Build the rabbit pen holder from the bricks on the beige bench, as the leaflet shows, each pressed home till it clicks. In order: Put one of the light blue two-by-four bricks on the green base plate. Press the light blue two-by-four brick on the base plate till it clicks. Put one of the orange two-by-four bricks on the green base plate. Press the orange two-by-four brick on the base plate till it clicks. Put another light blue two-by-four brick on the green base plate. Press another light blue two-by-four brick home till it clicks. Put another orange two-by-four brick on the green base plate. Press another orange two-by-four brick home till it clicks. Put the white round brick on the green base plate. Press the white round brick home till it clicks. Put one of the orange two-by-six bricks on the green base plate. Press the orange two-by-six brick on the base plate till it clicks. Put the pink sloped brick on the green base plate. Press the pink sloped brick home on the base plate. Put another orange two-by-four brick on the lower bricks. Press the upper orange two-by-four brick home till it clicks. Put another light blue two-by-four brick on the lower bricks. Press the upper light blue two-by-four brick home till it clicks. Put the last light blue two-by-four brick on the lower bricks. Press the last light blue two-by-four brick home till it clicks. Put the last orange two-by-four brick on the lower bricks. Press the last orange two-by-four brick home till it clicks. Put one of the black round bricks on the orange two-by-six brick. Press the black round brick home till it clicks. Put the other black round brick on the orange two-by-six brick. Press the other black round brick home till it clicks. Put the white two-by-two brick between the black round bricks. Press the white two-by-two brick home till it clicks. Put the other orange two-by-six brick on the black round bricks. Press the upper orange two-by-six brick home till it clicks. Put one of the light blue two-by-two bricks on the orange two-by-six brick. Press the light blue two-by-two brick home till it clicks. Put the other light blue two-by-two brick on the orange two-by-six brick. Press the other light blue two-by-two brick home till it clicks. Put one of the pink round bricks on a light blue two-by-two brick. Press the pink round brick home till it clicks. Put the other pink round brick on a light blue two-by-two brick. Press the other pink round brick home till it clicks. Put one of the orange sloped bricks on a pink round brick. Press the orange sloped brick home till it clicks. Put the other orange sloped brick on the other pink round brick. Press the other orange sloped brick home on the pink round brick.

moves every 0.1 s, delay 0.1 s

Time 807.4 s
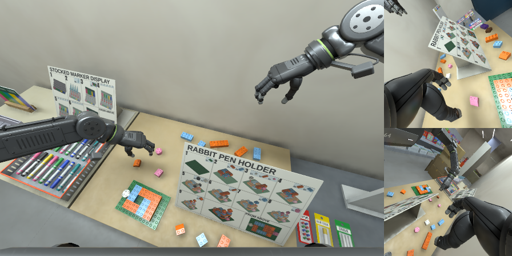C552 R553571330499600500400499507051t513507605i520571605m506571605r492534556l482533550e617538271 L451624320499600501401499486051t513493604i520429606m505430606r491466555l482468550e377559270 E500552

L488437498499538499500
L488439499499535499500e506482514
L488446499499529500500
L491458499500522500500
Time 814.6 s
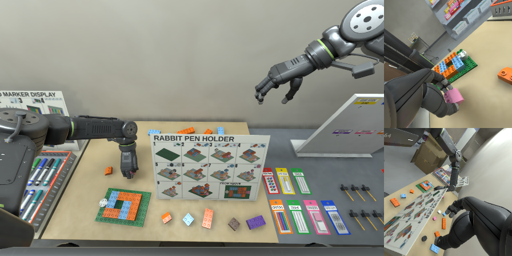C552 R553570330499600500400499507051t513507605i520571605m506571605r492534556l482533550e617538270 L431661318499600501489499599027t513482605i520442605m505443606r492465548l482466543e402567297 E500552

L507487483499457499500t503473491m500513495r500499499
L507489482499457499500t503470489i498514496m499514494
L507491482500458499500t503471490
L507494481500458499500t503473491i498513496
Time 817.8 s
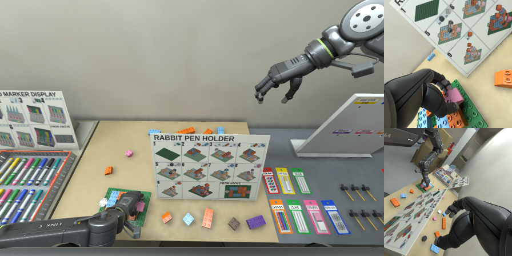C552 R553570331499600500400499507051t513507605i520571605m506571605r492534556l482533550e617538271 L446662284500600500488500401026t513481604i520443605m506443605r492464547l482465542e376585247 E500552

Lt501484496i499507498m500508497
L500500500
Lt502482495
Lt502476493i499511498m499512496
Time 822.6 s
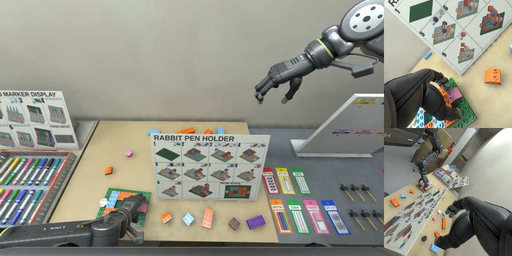C552 R553570330499600500400499507051t513507605i520571605m506571605r492534556l482533550e617538271 L449662279499600495488495401050t512492604i520430605m505430605r492465553l482467547e378587247 E500552

L502505492
L501507496r500501501l501501503
L500508498
L500510499
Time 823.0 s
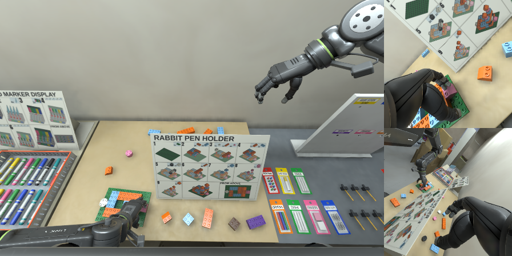C552 R553570331499600500400499507051t513507605i520571605m506571605r492534556l482533550e617538271 L450664276499600492489492401051t512493604i520429605m505429605r492466555l482467549e378588246 E500552

L500511499
L500510499
L500510499
L499509498
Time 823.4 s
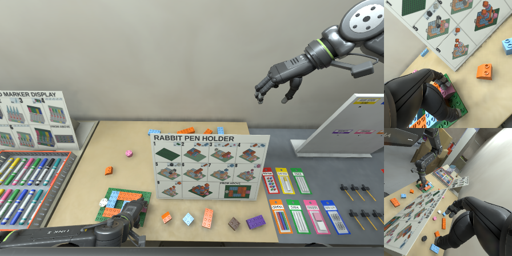C552 R553571331499600500400499507051t513507605i520571605m506571605r492534556l482533550e617538271 L450666276499600493489493401050t512493604i520429605m505430604r492466555l482468550e379589246 E500552

Lm501498502
Lm501497503
L499507497m501496504
Lm501495505
hold
R496505496 L499505497m502494505
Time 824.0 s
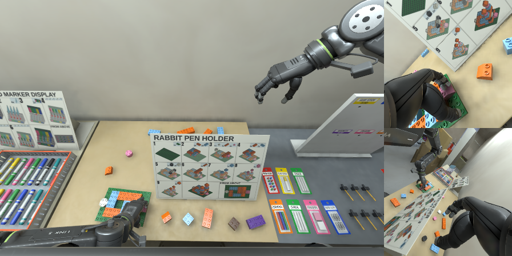C552 R553571331499600500400499507051t513507605i520571605m506571605r492534556l482533550e617538271 L450667277499600494489494401050t512493604i520429605m505431603r492466555l482468550e379590246 E500552

R491518488500501500500 L499503496m502493505
R484532478500502500500 L500500496
R479543470500502500500 L500498496m502492504
R476549465500503500500 L500496497
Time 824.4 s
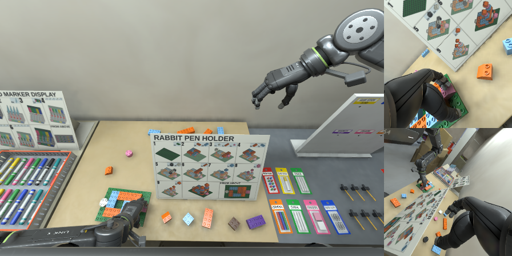C552 R550575328499600500400499508051t513507605i520571605m506571605r492534556l482533550e618540270 L450666276499600494490494401050t512493604i520429605m505430605r492466555l482468550e379589246 E500552

R475552464500503500500e507511489 L501495498
R475553463500503501500 L501491499m501495501
R475554463500503501500 L500486499m499500499e497492504
R475554462500504501500 L495479501m499504498
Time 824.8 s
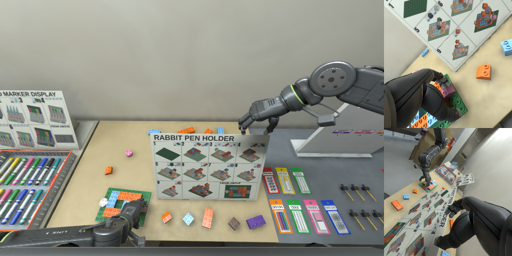C552 R543592317500600500401500512051t513507605i520571605m506571605r492534556l482533550e620544267 L450664275499600492489492401054t512493604i520429605m507424608r492466555l482468550e378589246 E500552

R475554462500504500500 L485472503501500500500m499505497
R475554462500504500500 L471470508
R475554462500504500500 L455474512503499500500
R474554462500504501500 L443480516504499499500
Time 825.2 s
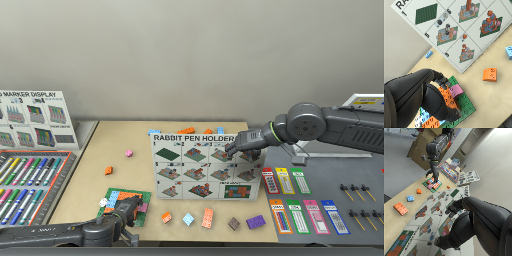C552 R535611305500600500401500516051t513507605i520571605m506571605r492534556l482533550e620549268 L446656277499600492489492401051t512493604i520429605m506429605r492466555l482468550e374581245 E500552

R474553462501503501500 L436485519504499499500
R474553462501503501500 L433487519504500499500
R475553462501503501500 L434488519504500500500
R475554463500504501500 L441490516504500500500
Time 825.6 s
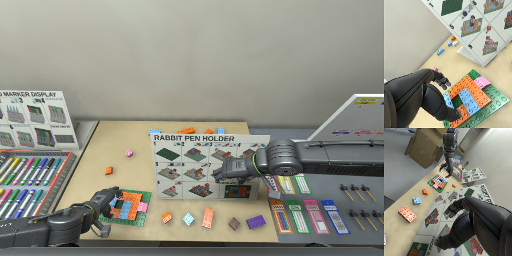C552 R526629293500600500402500520051t513507605i520571605m506571605r492534556l482533550e617558274 L427651283500600496490497401051t512493604i520429605m506429605r492466555l482468550e369559240 E500552

R476555463500504500500 L454492513
R477556466501504500500 L469495508
R479556469501503500500 L483497504
R484552475501503500500
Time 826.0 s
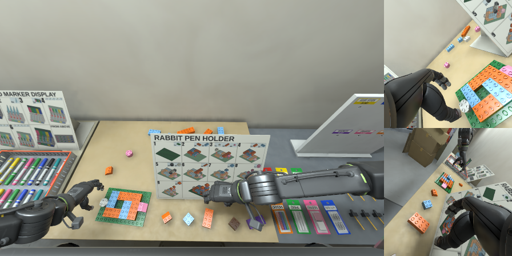C552 R518647281500600500403500524051t513507605i520571605m506571605r492534556l482533550e611576276 L410648288500600500490500401051t512493604i520429605m506429605r492466555l482468550e368547236 E500552

R490543483e485533493
R496531491
R499518496
hold
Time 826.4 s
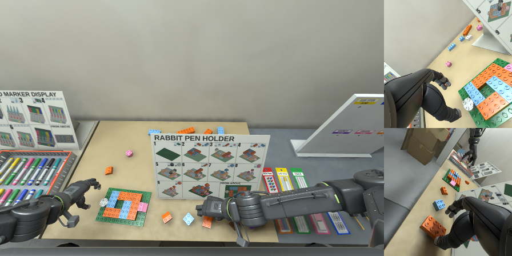C552 R514662275500600500404500526051t513507605i520571605m506571605r492534556l482533550e605589274 L408648289500600500490500401051t512493604i520429605m506429605r492466555l482468550e368546235 E500552

hold
hold
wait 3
R502500500 L501499499
hold
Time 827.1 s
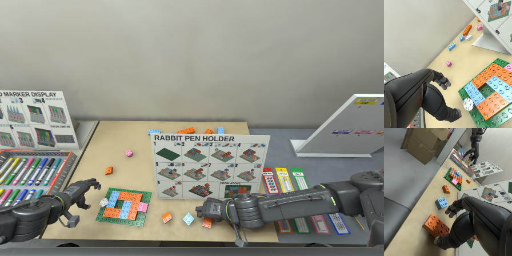C552 R514664275500600500404500526051t513507605i520571605m506571605r492534556l482533550e605590273 L408648289500600500490500400051t512493604i520429605m506429605r492466555l482468550e368546235 E500552

R502500500
hold
hold
R500504499500501501500
R499509498t500502500i500497500m500497500
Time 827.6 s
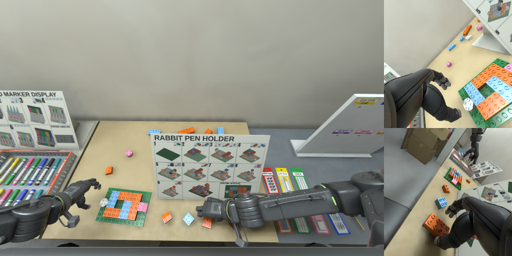C552 R514664275500600500404500526051t513507605i520571605m506571605r492534556l482533550e605590273 L408648289500600500490500400051t512493604i520429605m506429605r492466555l482468550e368546235 E500552

R499515497t500508500i500491500m500491500
R500518498500501500500t500512500i500487500m500488500
R500516499t500511500i500489500m500489500
R501512500t500506500i500496500m500495500
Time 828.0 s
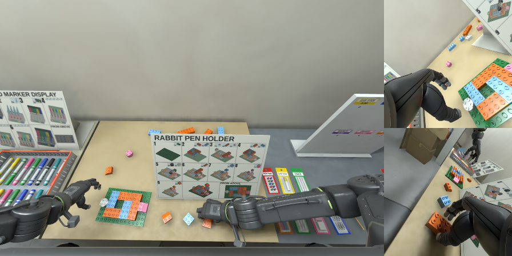C552 R514669275500600500404500528032t513516605i520560605m506561605r492534556l482533550e604592272 L408648289500600500490500400051t512493604i520429605m506429605r492466555l482468550e368546235 E500552

R500506499t500499500m500499500
Rt501517495i499493498m499492497r500500499l500500499
Rt503533487i498484495m499484493r500500497l500500498
Rt506543478i497478492m499479490l501500498
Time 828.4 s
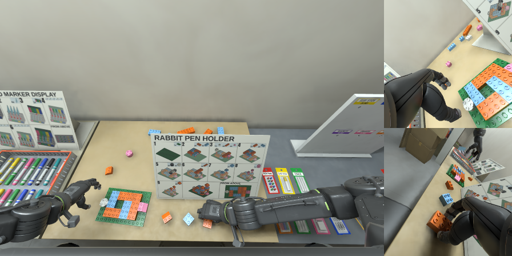C552 R514671275500600500404500528027t513519604i520558605m505558605r492534555l482533550e603594272 L408648289500600500490500400051t512493604i520429605m506429605r492466555l482468550e368546235 E500552

Rt505541479m499479490r500500498l501500498 L501499499
Ri498477491m499478489r500500498l501500498
Rt504537482i500478493m499479491r500500498
Rt503532486i500482494m498482492r500500498l500500498
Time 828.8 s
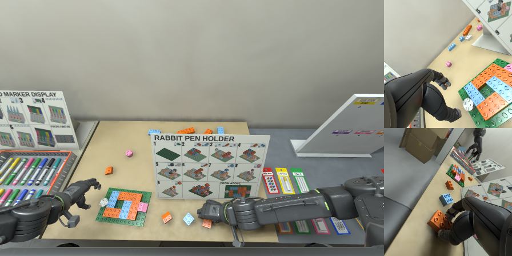C552 R514671275500600500404500528025t513520604i518558605m508558605r492534552l483533547e603594272 L408648289500600500490500400051t512493604i520429605m506429605r492466555l482468550e368546235 E500552

R498492500t502526491i499487496m496486495r500500498l500500498
R494478501t502520494i498490497m498489496r500500498
R481469503500499500500t502516496i499492498m499491497r500500498l500501498
R463469506500497500500t502514497i499493499m500492498r500501498e474502530
